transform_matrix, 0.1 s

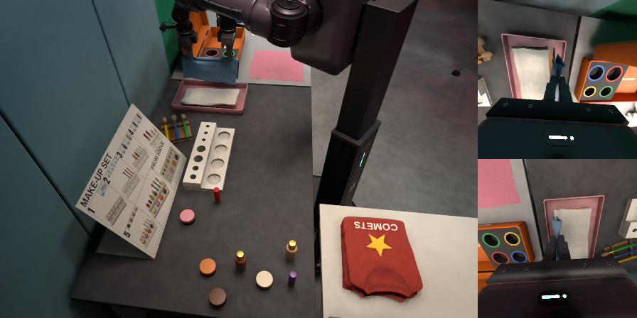R 501 14 192, 0 0 -100, -58 82 0, 5. L 643 116 191, 8 -12 -99, 57 -81 14, 7. Base. Camera -411 930 963, 47 -48 -74, -74 -67 -3
right matrix: -0.816 -0.578 -0.001 0.501 -0.578 0.816 0.001 0.014 0.001 0.002 -1.000 0.192; gripper: 0.005
left matrix: 0.816 0.571 0.083 0.643 0.577 -0.808 -0.116 0.116 0.000 0.143 -0.990 0.191; gripper: 0.007
base: 0.000 0.000 0.000

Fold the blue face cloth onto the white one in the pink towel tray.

right matrix: -0.816 -0.577 -0.002 0.501 -0.577 0.816 0.000 0.014 0.002 0.002 -1.000 0.192; gripper: 0.007
left matrix: 0.817 0.571 0.084 0.643 0.577 -0.809 -0.116 0.116 0.002 0.143 -0.990 0.191; gripper: 0.008
